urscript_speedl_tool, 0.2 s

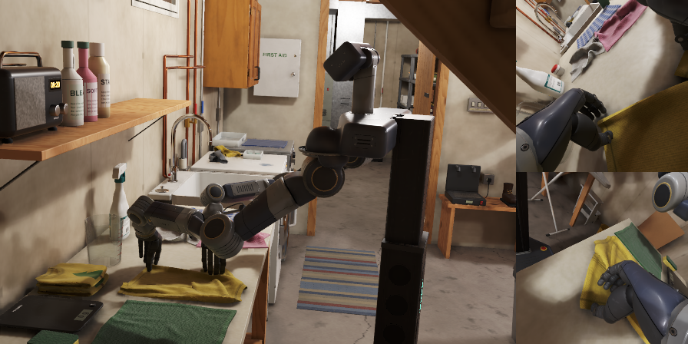R -96 658 1664, 0 100 0, 16 0 -99, 36, tips 15 21 124, 21 72 125, 4 72 125, -13 73 121, -28 74 109. L -307 655 1679, -8 100 2, -7 1 -100, 36, tips 15 -22 124, 21 -72 125, 4 -72 125, -12 -72 122, -27 -74 109. Base. Camera 673, 1 20 98, 100 -4 0

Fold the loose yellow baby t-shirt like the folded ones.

speedl(in_tool([0.000, 0.000, 0.000, 0.00, 0.00, 0.00]), a=5) # right
rq_move(163) # right
set_thumb([0.002, 0.020, -0.003]) # right
set_index([0.000, -0.007, 0.000]) # right
set_middle([0.000, 0.000, 0.000]) # right
set_ring([0.000, -0.020, 0.000]) # right
set_little([0.000, -0.021, 0.000]) # right
speedl(in_tool([0.000, 0.000, 0.006, 0.00, 0.00, 0.00]), a=5) # left
rq_move(171) # left
set_thumb([-0.001, -0.018, -0.003]) # left
set_index([0.000, 0.005, 0.000]) # left
set_middle([0.000, 0.010, 0.000]) # left
set_ring([0.000, 0.018, 0.000]) # left
set_little([0.000, 0.018, 0.000]) # left
set_base([0.000, 0.000, 0.00])
